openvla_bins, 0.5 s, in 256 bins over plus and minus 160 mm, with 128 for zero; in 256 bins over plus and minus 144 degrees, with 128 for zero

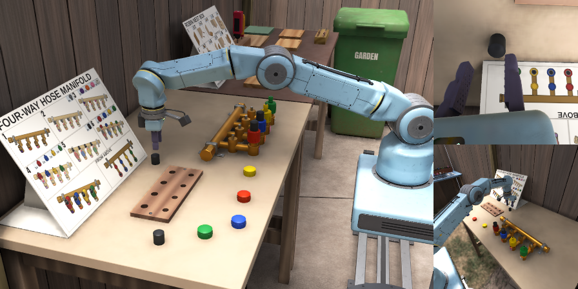R -173 0 1365, 0 90 44, -6 44 -89, 41. Camera 662, 0 -90 -44

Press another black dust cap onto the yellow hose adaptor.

124 138 131 128 128 128 144
